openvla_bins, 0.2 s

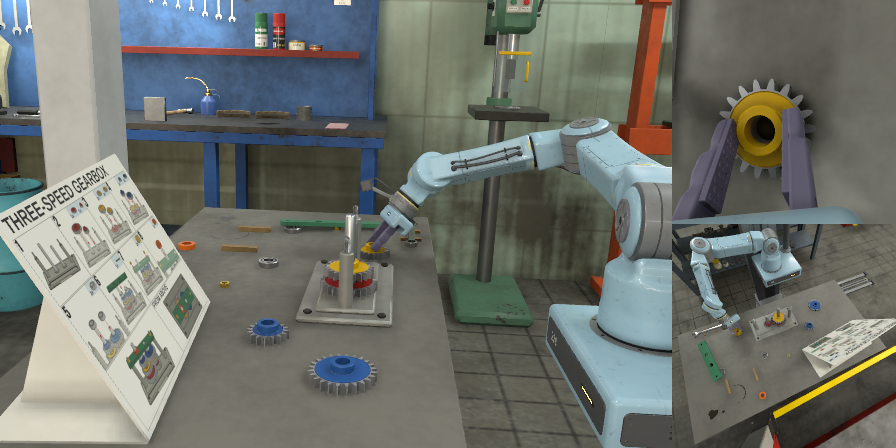R 81 37 1463, -65 75 8, -17 -25 95, 33. Base. Camera 448, 2 -96 -26

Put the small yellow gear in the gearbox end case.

129 108 121 128 128 128 84 128 128 128
